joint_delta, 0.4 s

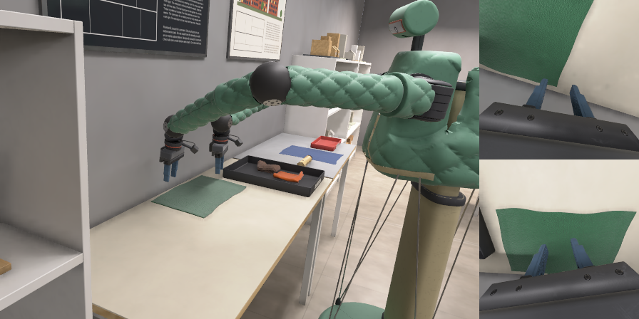R joints 80 26 -95 95 79 -84 75, 774 -2 137, -2 -5 -100, 7 100 -5, 45. L joints 95 28 -119 76 -79 57 -148, 945 151 133, 9 -9 -99, 23 97 -7, 45. Torso joints 780. Base. Camera 558 1483 618, 8 -96 -28, -99 -11 8

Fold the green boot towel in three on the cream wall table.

R483397503407491497584500 L476472506442507480445500 T501 B500500500
